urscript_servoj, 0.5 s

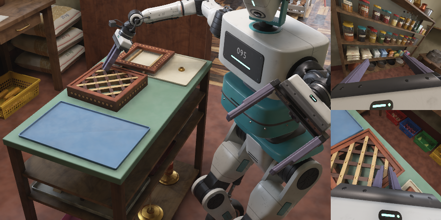R joints 108 113 -117 93 -92 48 -10, 372 -663 62, 54 -9 -84, -17 -99 0, 18. L joints 15 64 46 138 66 -93 -124, 425 424 440, 95 8 -29, 20 -88 44, 128. Torso joints 306. Base. Camera 885 931 967, -38 -73 -57, -89 45 1
servoj([1.8882, 1.9638, -2.0399, 1.6312, -1.6114, 0.8307, -0.1662]) # right
rq_move(220) # right
servoj([0.2626, 1.1092, 0.8057, 2.4160, 1.1576, -1.6226, -2.1714]) # left
rq_move(0) # left
set_torso([0.306])
set_base([0.000, 0.000, 0.0000])

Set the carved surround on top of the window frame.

servoj([1.8654, 1.9651, -1.9045, 1.6787, -1.6560, 0.9152, -0.0663]) # right
set_base([0.000, 0.000, -0.0002])
